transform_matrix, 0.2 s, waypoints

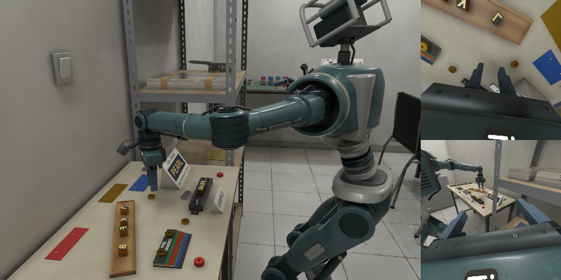R 331 -311 286, 30 95 -7, 93 -28 26, 110. L 455 475 88, 1 -1 -100, 81 -59 1, 32. Base. Camera -199 1143 534, 52 -79 -31, -84 -55 -1
right matrix: -0.225 0.926 0.303 0.331 0.142 -0.276 0.950 -0.311 0.964 0.257 -0.070 0.286; gripper: 0.110
left matrix: 0.587 0.810 0.006 0.455 0.810 -0.587 -0.007 0.475 -0.002 0.010 -1.000 0.088; gripper: 0.032
base: 0.000 0.000 0.000

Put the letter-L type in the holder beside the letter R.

left matrix: 0.308 0.951 0.008 0.468 0.951 -0.308 -0.005 0.495 -0.002 0.010 -1.000 0.088
